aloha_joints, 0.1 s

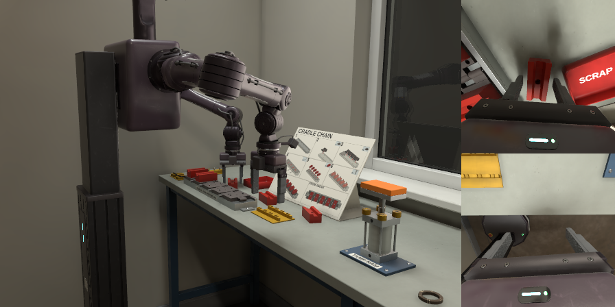R joints 106 98 -121 131 -81 -11 -61, 283 -370 138, -1 0 -100, 7 -100 0, 110. L joints 76 39 -103 83 -67 -8 14, 499 213 31, 0 0 -100, 88 -48 0, 60. Torso joints 789. Base. Camera -405 -1378 471, 48 86 -17, 87 -49 0
[1.329, 0.680, -1.792, 1.441, -1.174, -0.138, 0.253, 0.54, 1.849, 1.716, -2.105, 2.293, -1.405, -0.199, -1.070, 1.00, 0.789, 0.000, 0.000, 0.000]

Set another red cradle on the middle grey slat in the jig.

[1.321, 0.673, -1.795, 1.427, -1.167, -0.139, 0.247, 0.54, 1.849, 1.716, -2.105, 2.293, -1.405, -0.199, -1.070, 1.00, 0.789, 0.000, 0.000, 0.000]
